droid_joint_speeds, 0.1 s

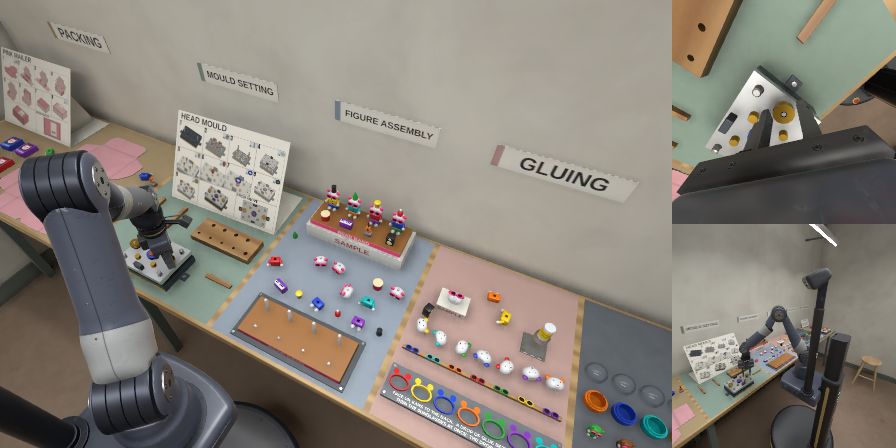R joints -42 39 93 0 48 77, 381 296 874, -1 0 -100, -57 -82 1, 37. Torso joints 491. Base. Camera 14 -414 1736, 60 30 -74, 45 -89 0

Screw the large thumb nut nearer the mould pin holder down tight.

[0.00, 0.00, -0.01, 0.02, 0.02, -2.16, 0.66, 0.000, 0.000, 0.000, 0.00]
